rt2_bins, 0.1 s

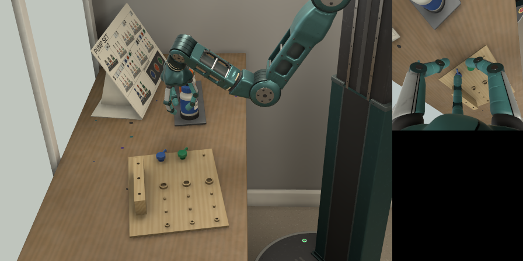R 387 -307 145, -1 0 -100, 8 100 0, 38, tips 0 -27 153, 24 14 153, -24 14 153. Base. Camera 1084 1072 1094, -40 -73 -56, -86 51 -5

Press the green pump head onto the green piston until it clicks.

0 136 142 119 128 127 137 188 128 128 128 128 128 128 128 128 128 128 128 128
